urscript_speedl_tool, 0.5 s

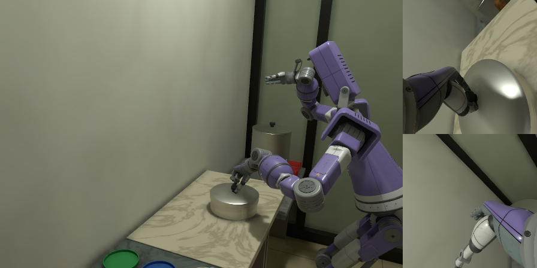R 367 196 1871, -97 17 15, 17 12 98, 96, tips 15 -12 123, 21 106 124, 4 106 125, -13 107 122. L 169 644 1403, -44 89 -11, 18 -3 -98, 13, tips 17 -28 124, 15 -66 125, 7 -45 63, -10 -43 56. Base. Camera 744, 1 27 96, 100 -3 0

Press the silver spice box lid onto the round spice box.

speedl(in_tool([0.000, 0.000, 0.000, 0.00, 0.00, 0.00]), a=5) # right
rq_move(0) # right
set_thumb([0.000, 0.000, 0.000]) # right
set_index([0.000, 0.000, 0.000]) # right
set_middle([0.000, 0.000, 0.000]) # right
set_ring([0.000, 0.000, 0.000]) # right
speedl(in_tool([0.012, 0.000, 0.028, 0.00, 0.00, 0.00]), a=5) # left
rq_move(255) # left
set_thumb([0.000, 0.000, 0.000]) # left
set_index([0.000, 0.000, 0.000]) # left
set_middle([0.000, 0.000, 0.000]) # left
set_ring([0.000, 0.000, 0.000]) # left
set_base([0.000, 0.000, 0.000])
